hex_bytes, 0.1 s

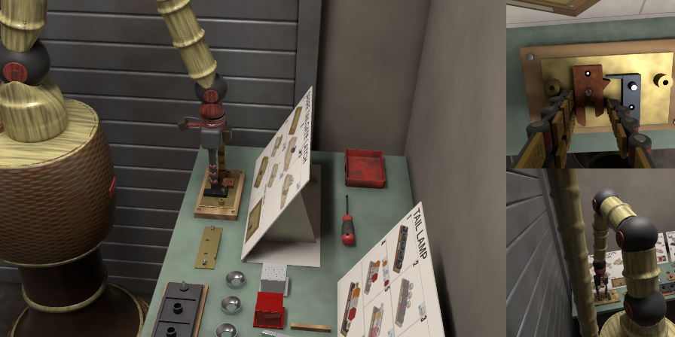R -104 1029 1351, 1 100 0, -12 0 -99, 39. Base. Camera 1078, 0 59 80, 100 0 0

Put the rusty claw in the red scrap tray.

80080180C800800800B44800800800
